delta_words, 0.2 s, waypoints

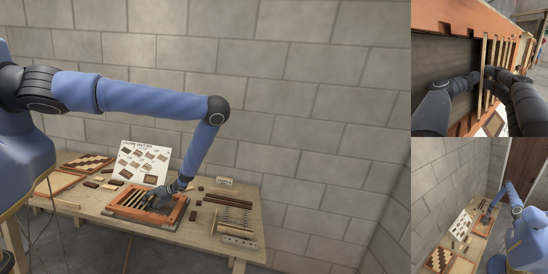R -281 750 974, -74 66 16, -64 -75 14, 1, tips 0 -9 175, 15 15 178, -15 15 178. Base. Camera 790, 3 29 96, 100 -9 0

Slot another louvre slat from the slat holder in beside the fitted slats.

R left 1 away 1 tipaway 0 close 1t500499500i500501500m500501500 B500500500
